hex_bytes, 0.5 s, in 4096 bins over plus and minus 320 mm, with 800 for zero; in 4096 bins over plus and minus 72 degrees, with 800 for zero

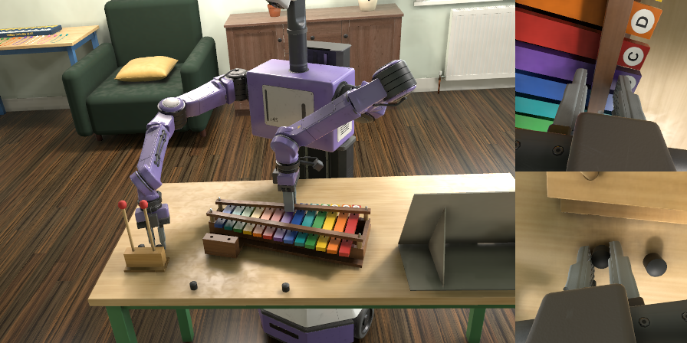R -371 896 1224, 4 98 -20, -98 0 -19, 19. L 33 826 1296, 0 100 0, 24 0 97, 30. Base. Camera 913, -4 48 88, 100 8 0

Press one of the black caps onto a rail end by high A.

7E873A6D7800800800FFF7F87C675D800800800ADE800800800
